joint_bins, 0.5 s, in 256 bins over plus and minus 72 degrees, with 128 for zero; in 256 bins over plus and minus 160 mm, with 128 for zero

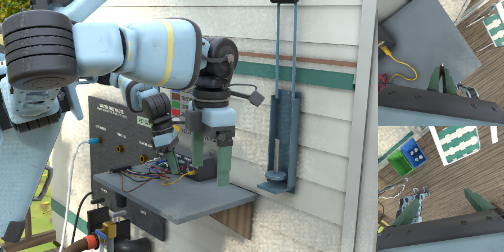R joints 37 113 -10 116 112 -84 20, 350 -480 286, 0 0 -100, 0 -100 0, 110. L joints 113 35 -106 112 70 -64 51, 487 102 94, 25 -15 -96, -53 -85 0, 10. Torso joints 438. Base. Camera -4 -1292 568, 35 91 -22, 93 -36 1

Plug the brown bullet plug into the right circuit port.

128 128 128 128 128 128 128 255 126 142 130 124 123 118 163 0 128 128 128 128
